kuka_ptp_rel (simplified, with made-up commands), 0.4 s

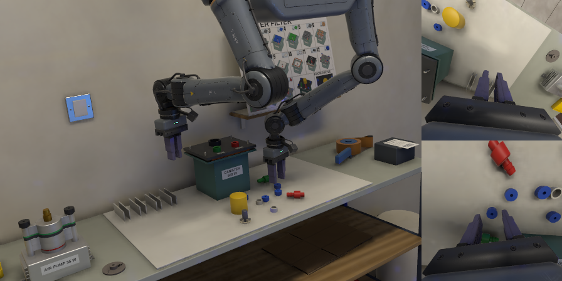R joints -8 15 -42 81 -12 -64 39, 242 -97 51, 0 0 -100, -27 96 0, 44. L joints -30 -9 15 123 -4 -91 1, 244 305 238, 1 0 -100, -26 97 0, 16. Torso joints 733. Base. Camera -977 865 651, 84 -48 -27, -52 -85 -9

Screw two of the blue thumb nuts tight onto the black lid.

R: PTP_REL {A1 2.09, A2 -1.52, A3 -1.61, A4 -7.02, A5 1.68, A6 4.51, A7 -0.75}
